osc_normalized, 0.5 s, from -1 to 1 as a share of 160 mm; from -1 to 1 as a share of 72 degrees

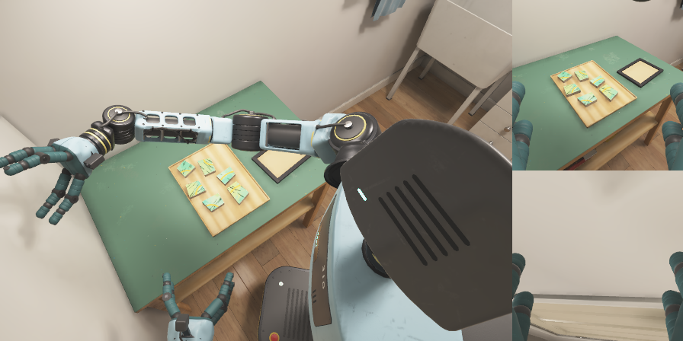R 649 -21 580, 27 93 24, -8 27 -96, 112, tips 19 -66 131, 19 66 131, -19 66 131, -19 -66 131. L 353 54 388, 16 -93 -34, -98 -17 0, 112, tips 19 66 131, 19 -66 131, -19 -66 131, -19 66 131. Base. Camera 212 131 1047, 9 -49 -87, -99 -17 -1

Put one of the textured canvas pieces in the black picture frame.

[0.496, -0.618, -0.533, 0.844, 0.912, -0.002, -1.00, 0.000, 0.000, 0.000, 0.000, 0.000, 0.000, 0.000, 0.000, 0.000, 0.000, 0.000, 0.000, 0.000, 0.000, 0.000, 0.000, 0.000, 0.000, -1.00, 0.000, 0.000, 0.000, 0.000, 0.000, 0.000, 0.000, 0.000, 0.000, 0.000, 0.000, 0.000, 0.000, 0.000, 0.000]
